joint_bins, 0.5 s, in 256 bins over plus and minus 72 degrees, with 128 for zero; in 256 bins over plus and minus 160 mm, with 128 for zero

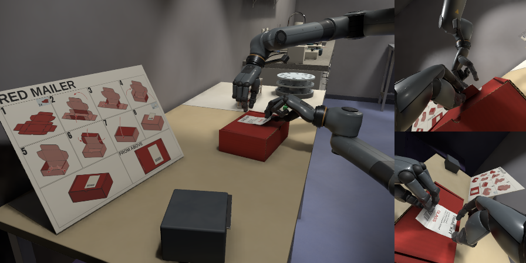R joints 72 49 -72 94 102 -50 -30, 588 -8 115, 0 2 -100, 15 99 2, 16, tips 17 23 124, 26 69 125, 6 44 75, -13 41 67. L joints -7 12 -49 103 -91 -54 92, 497 9 99, 82 8 -56, -56 -4 -83, 0, tips 17 -40 122, 24 -51 124, 6 -52 124, -14 -43 56. Torso joints 688. Base. Camera 186 910 404, 51 -78 -36, -84 -55 -1

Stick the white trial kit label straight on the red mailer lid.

128 119 124 119 126 128 126 43 128 128 128 128 128 128 128 128 128 128 128 128 128 128 128 128 128 128 128 0 128 130 128 128 127 128 128 128 128 128 128 128 128 128 128 128
